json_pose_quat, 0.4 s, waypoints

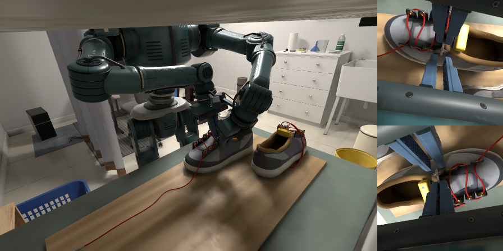R 384 20 125, 18 16 -97, -7 -98 -18, 3. L 429 20 117, -54 6 -84, 3 100 5, 12. Base. Camera 832 -354 447, -77 46 -45, 53 85 -6
{"right": {"position": [0.384, 0.020, 0.125], "rotation": [0.085, -0.992, 0.043, -0.087], "gripper": 0.003}, "left": {"position": [0.429, 0.020, 0.117], "rotation": [0.283, -0.007, -0.959, -0.030], "gripper": 0.012}, "base": [0.000, 0.000, 0.000]}

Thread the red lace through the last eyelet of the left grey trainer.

{"right": {"position": [0.393, 0.020, 0.123], "gripper": 0.000}, "left": {"position": [0.427, 0.020, 0.115], "rotation": [0.282, -0.007, -0.959, -0.030]}}
